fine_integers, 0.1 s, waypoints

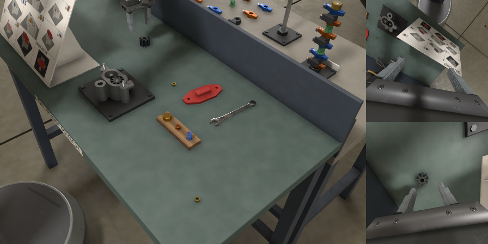R 646 -219 85, 0 1 -100, -91 41 0, 56. L 457 -9 447, 0 0 -100, 0 100 0, 110. Base. Camera -300 -933 803, 61 34 -72, 50 -86 2
64635,-21946,8534,-17012,26352,65,5583,45724,-885,44684,-7,31416,13,11000,0,0,0

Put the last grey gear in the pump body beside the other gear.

65443,-23327,7334,-15608,27202,-73,5583,45756,-754,44677,-6,31418,-4,11000,13,0,-2
